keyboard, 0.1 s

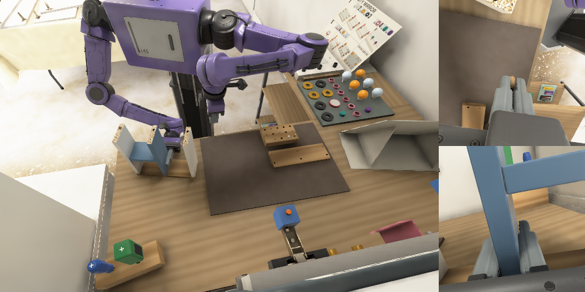R -236 732 412, -8 -7 -99, -100 0 8, 20. L -29 540 482, -6 99 10, -16 -11 98, 6. Base. Camera 799, -1 83 56, 100 2 0

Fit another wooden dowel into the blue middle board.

R> x20 L> a25 r12 s4 k1 x6
